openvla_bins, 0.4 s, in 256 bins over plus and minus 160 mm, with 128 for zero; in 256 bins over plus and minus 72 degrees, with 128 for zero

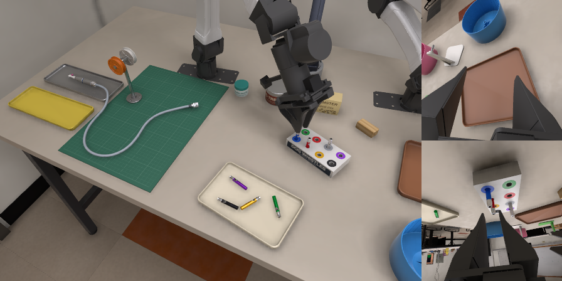R 210 -34 728, 41 87 26, 79 -49 37, 23. L 483 -18 627, -24 97 -9, -49 -4 87, 75. Camera 602, -6 -67 -74

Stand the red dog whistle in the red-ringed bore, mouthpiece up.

136 135 124 133 124 130 77 128 128 128 128 128 128 255
